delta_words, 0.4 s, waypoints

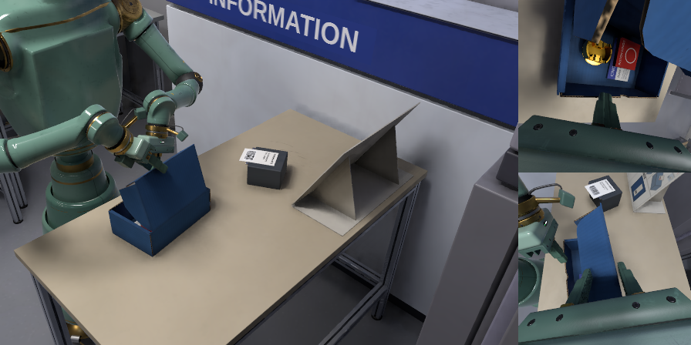R -245 743 1052, 50 79 36, 79 -25 -56, 46. L -283 866 1174, -9 88 -47, -55 -44 -71, 0. Base. Camera 961, 2 58 81, 100 -3 0

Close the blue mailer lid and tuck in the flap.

R left 13 down 20 away 8 tipaway 0 open 3 L right 9 up 23 away 41 tipaway 1 B500500500
